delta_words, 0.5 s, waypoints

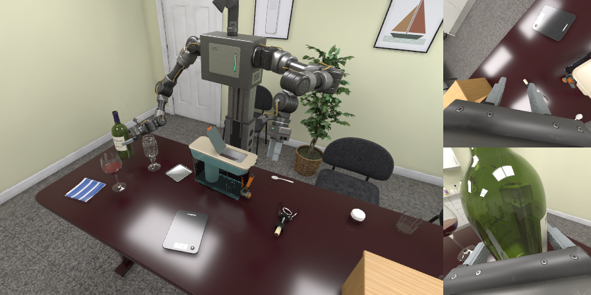R -641 819 1240, -81 20 -54, -56 -1 83, 98. L 208 534 707, -18 90 -41, -14 39 91, 46. Base. Camera 1722, 1 57 82, 100 -2 0

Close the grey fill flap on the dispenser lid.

R right 1 down 21 tipaway 0 close 10 L right 1 away 1 tipaway 0
